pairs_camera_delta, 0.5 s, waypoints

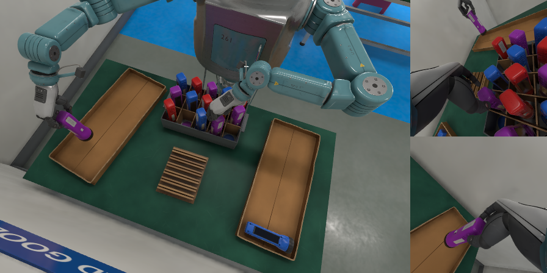R -459 -58 672, -9 35 93, -32 88 -36, 22, tips 16 21 124, 16 72 125, 7 45 63. L 49 -77 760, -3 36 93, 89 -42 19, 30, tips 14 -16 124, 15 -76 125, 7 -45 63. Base. Camera 1642, 5 -38 -93

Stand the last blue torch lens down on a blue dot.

R: position x=+117 y=-42 z=-34 rotation rx=+0.5 ry=-2.7 rz=-11.0 grip=-15 thumb thumb_x=+1 thumb_y=+15 thumb_z=-3 index index_x=+1 index_y=-15 index_z=-3 middle middle_x=+0 middle_y=-1 middle_z=+0 | L: position x=+30 y=+71 z=-46 rotation rx=-2.7 ry=-5.6 rz=-7.2 grip=+1 thumb thumb_x=+0 thumb_y=+1 thumb_z=+0 index index_x=+0 index_y=-1 index_z=+0 middle middle_x=+0 middle_y=+2 middle_z=+10
